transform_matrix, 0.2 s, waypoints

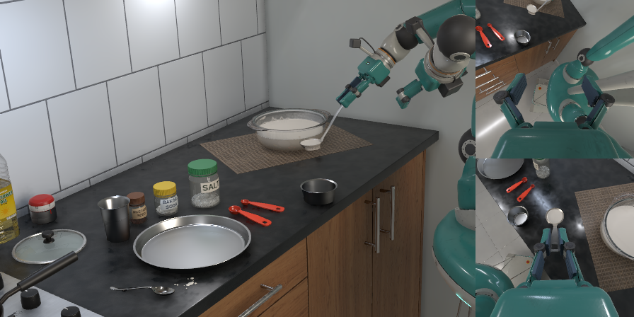R 338 -424 203, 76 10 -65, 14 -99 0, 13. L 314 65 345, -10 -80 -59, -95 -11 30, 96. Camera 826 1309 707, -10 -93 -34, -99 13 -6
right matrix: 0.639 0.138 0.757 0.338 0.092 -0.990 0.103 -0.424 0.764 0.004 -0.646 0.203; gripper: 0.013
left matrix: 0.301 -0.948 -0.098 0.314 -0.593 -0.106 -0.798 0.065 0.746 0.298 -0.595 0.345; gripper: 0.096

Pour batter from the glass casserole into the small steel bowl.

right matrix: 0.626 0.241 0.741 0.345 0.159 -0.970 0.182 -0.383 0.763 0.004 -0.646 0.201; gripper: 0.000
left matrix: 0.301 -0.949 -0.097 0.314 -0.593 -0.106 -0.798 0.065 0.747 0.298 -0.594 0.345
